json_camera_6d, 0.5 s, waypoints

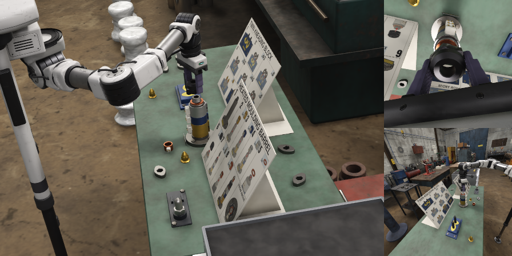R 8 -137 1982, 9 83 55, -55 -42 72, 50. Base. Camera 1166, -10 -84 -54
{"arm": {"position": [0.008, -0.137, 1.982], "rotation": [-0.829, 0.370, -0.418, -0.551, -0.418, 0.722], "gripper": 0.050}, "base": [0.000, 0.000, 0.000]}

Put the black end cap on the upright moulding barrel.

{"arm": {"position": [0.010, -0.128, 1.987], "rotation": [-0.800, 0.390, -0.456, -0.592, -0.391, 0.704], "gripper": 0.040}, "base": [0.000, 0.000, 0.000]}
